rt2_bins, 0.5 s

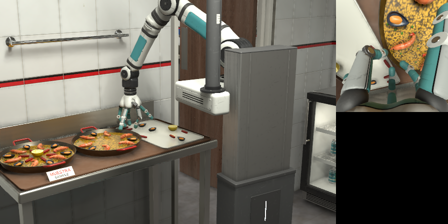R 563 233 82, 0 0 -100, 91 41 0, 41, tips 0 -28 147, 112 -36 130, 17 23 147, -17 23 147, -112 -36 130. Base. Camera -1373 1090 705, 85 -46 -26, -48 -88 0

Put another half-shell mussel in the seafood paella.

0 165 49 123 127 128 118 188 128 128 128 128 128 128 128 128 128 128 128 128 128 128 128 128 128 128
